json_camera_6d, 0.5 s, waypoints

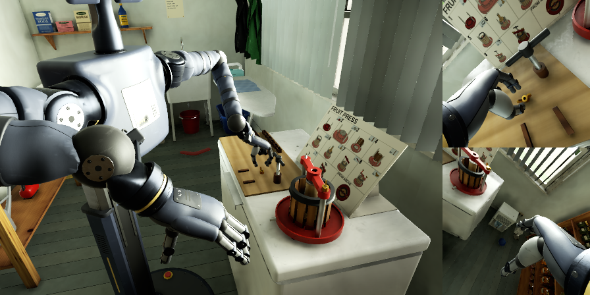R -29 164 426, 4 89 46, 99 -11 12, 96, tips 15 -12 123, 21 106 124, 4 106 125, -13 107 122, -28 104 102. L 175 69 1164, 5 89 46, -98 12 -13, 32, tips 15 -23 124, 24 -71 125, 6 -70 125, -10 -40 66, -22 -39 59. Base. Camera 667, -5 -89 -46
{"right": {"position": [-0.029, 0.164, 0.426], "rotation": [-0.156, -0.452, 0.878, 0.987, -0.110, 0.118], "gripper": 0.096, "thumb": [0.015, -0.012, 0.123], "index": [0.021, 0.106, 0.124], "middle": [0.004, 0.106, 0.125], "ring": [-0.013, 0.107, 0.122], "little": [-0.028, 0.104, 0.102]}, "left": {"position": [0.175, 0.069, 1.164], "rotation": [0.174, 0.446, -0.878, -0.984, 0.121, -0.133], "gripper": 0.032, "thumb": [0.015, -0.023, 0.124], "index": [0.024, -0.071, 0.125], "middle": [0.006, -0.070, 0.125], "ring": [-0.010, -0.040, 0.066], "little": [-0.022, -0.039, 0.059]}, "base": [0.000, 0.000, 0.000]}

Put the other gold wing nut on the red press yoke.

{"right": {"position": [-0.029, 0.164, 0.425], "rotation": [-0.156, -0.452, 0.878, 0.987, -0.109, 0.119], "gripper": 0.096, "thumb": [0.015, -0.012, 0.123], "index": [0.021, 0.106, 0.124], "middle": [0.004, 0.106, 0.125], "ring": [-0.013, 0.107, 0.122], "little": [-0.028, 0.104, 0.102]}, "left": {"position": [0.179, 0.098, 1.177], "rotation": [0.189, 0.444, -0.876, -0.981, 0.129, -0.146], "gripper": 0.017, "thumb": [0.015, -0.031, 0.124], "index": [0.024, -0.063, 0.125], "middle": [0.006, -0.061, 0.125], "ring": [-0.010, -0.040, 0.065], "little": [-0.021, -0.039, 0.059]}, "base": [0.000, 0.000, 0.000]}
